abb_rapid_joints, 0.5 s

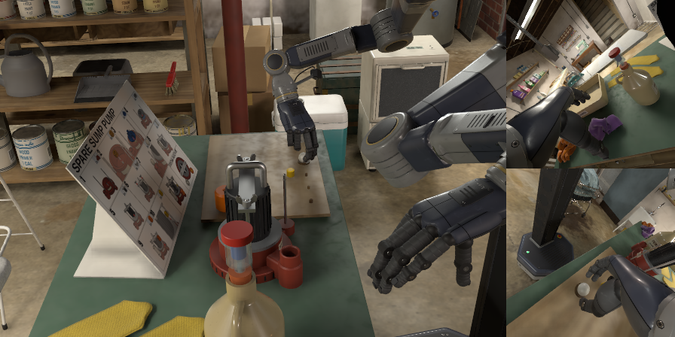R joints 88 47 -93 68 82 -91 -120, 317 -370 44, 0 0 -100, -22 98 0, 42, tips 15 18 124, 24 76 126, 6 75 125, -10 40 66, -22 39 60. L joints -3 51 79 120 0 -114 -80, 389 427 312, 26 8 -96, -96 1 -26, 96, tips 15 12 123, 21 -106 124, 4 -106 125, -13 -107 122, -28 -104 102. Torso joints 729. Base. Camera 670 916 789, -14 -85 -51, -98 19 -5
T_ROB_R: MoveAbsJ [88.0,46.7,-92.7,68.4,82.3,-91.0,-119.6], vmax, fine, tool0;
T_ROB_R: g_MoveTo 42.2;
T_ROB_R: Set_thumb [15.0,18.2,124.3];
T_ROB_R: Set_index [23.8,75.5,125.6];
T_ROB_R: Set_middle [5.9,75.4,125.4];
T_ROB_R: Set_ring [-9.6,40.2,65.8];
T_ROB_R: Set_little [-21.7,39.2,59.7];
T_ROB_L: MoveAbsJ [-3.3,51.3,78.9,120.3,-0.1,-114.3,-80.5], vmax, fine, tool0;
T_ROB_L: g_MoveTo 96.0;
T_ROB_L: Set_thumb [15.1,12.0,123.1];
T_ROB_L: Set_index [21.1,-105.7,124.2];
T_ROB_L: Set_middle [4.0,-106.2,125.3];
T_ROB_L: Set_ring [-12.5,-106.9,121.5];
T_ROB_L: Set_little [-28.1,-104.4,102.2];
Set_torso [729.2];
Set_base [0.0,0.0,0.0];

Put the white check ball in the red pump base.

T_ROB_R: MoveAbsJ [87.2,45.6,-92.8,65.9,81.5,-89.7,-121.3], vmax, fine, tool0;
T_ROB_R: g_MoveTo 42.1;
T_ROB_R: Set_thumb [15.1,17.9,124.3];
T_ROB_R: Set_index [23.8,75.6,125.6];
T_ROB_R: Set_middle [5.9,75.5,125.3];
T_ROB_R: Set_ring [-9.7,40.0,66.3];
T_ROB_R: Set_little [-21.1,39.3,59.9];
